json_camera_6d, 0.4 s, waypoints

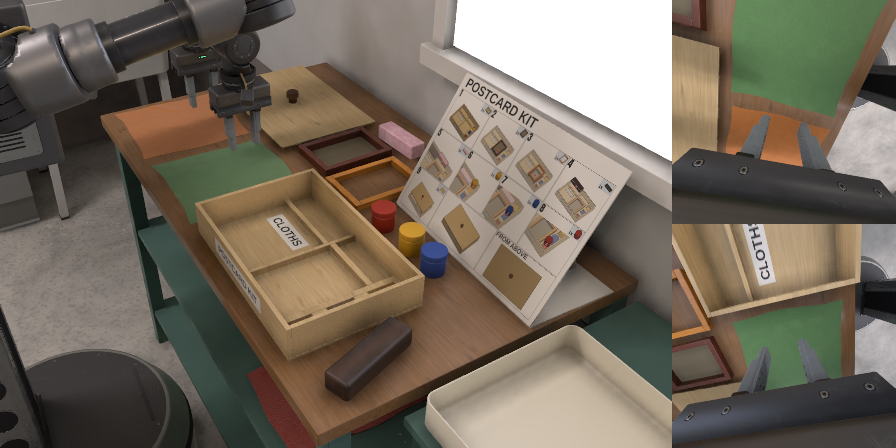R -184 -168 1423, 0 81 59, -86 30 -40, 40. L -294 -279 1576, 1 81 59, -86 30 -41, 40. Base. Camera 842, 0 -81 -59
{"right": {"position": [-0.184, -0.168, 1.423], "rotation": [0.502, 0.508, -0.700, -0.865, 0.298, -0.404], "gripper": 0.040}, "left": {"position": [-0.294, -0.279, 1.576], "rotation": [0.510, 0.502, -0.699, -0.860, 0.302, -0.410], "gripper": 0.040}, "base": [0.000, 0.000, 0.000]}

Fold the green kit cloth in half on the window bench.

{"right": {"position": [-0.185, -0.170, 1.424], "rotation": [0.497, 0.511, -0.702, -0.868, 0.296, -0.399], "gripper": 0.040}, "left": {"position": [-0.295, -0.280, 1.578], "rotation": [0.503, 0.510, -0.698, -0.865, 0.297, -0.405], "gripper": 0.040}, "base": [0.000, 0.000, -0.024]}
